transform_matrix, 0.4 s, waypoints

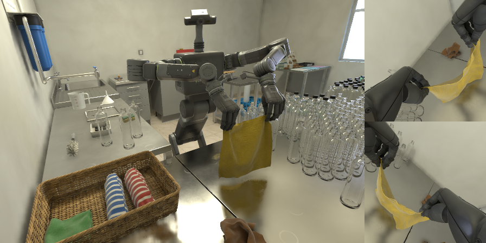R 546 -184 288, -1 2 -100, 98 18 0, 0, tips 13 46 125, 22 49 125, 1 51 127, -13 47 122, -28 49 110. L 559 9 288, 0 -2 -100, -95 30 0, 0, tips 15 -49 121, 22 -55 126, 4 -54 124, -12 -49 122, -27 -51 109. Base. Camera 1111 -640 604, -84 38 -38, 43 90 -4
right matrix: -0.178 0.984 -0.006 0.546 0.984 0.178 0.018 -0.184 0.019 -0.003 -1.000 0.288; gripper: 0.000; thumb: 0.013 0.046 0.125; index: 0.022 0.049 0.125; middle: 0.001 0.051 0.127; ring: -0.013 0.047 0.122; little: -0.028 0.049 0.110
left matrix: -0.301 -0.954 -0.003 0.559 -0.953 0.301 -0.017 0.009 0.018 -0.002 -1.000 0.288; gripper: 0.000; thumb: 0.015 -0.049 0.121; index: 0.022 -0.055 0.126; middle: 0.004 -0.054 0.124; ring: -0.012 -0.049 0.122; little: -0.027 -0.051 0.109
base: 0.000 0.000 0.000

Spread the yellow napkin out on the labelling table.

right matrix: -0.169 0.986 -0.005 0.553 0.985 0.169 0.029 -0.185 0.030 0.000 -1.000 0.288; thumb: 0.019 0.079 0.108; index: 0.019 0.031 0.117; middle: 0.005 0.038 0.120; ring: -0.013 0.048 0.122; little: -0.028 0.049 0.109
left matrix: -0.296 -0.955 -0.008 0.566 -0.955 0.296 -0.018 0.008 0.020 0.002 -1.000 0.288; thumb: 0.018 -0.069 0.110; index: 0.020 -0.037 0.118; middle: 0.005 -0.048 0.122; ring: -0.012 -0.050 0.122; little: -0.027 -0.052 0.109
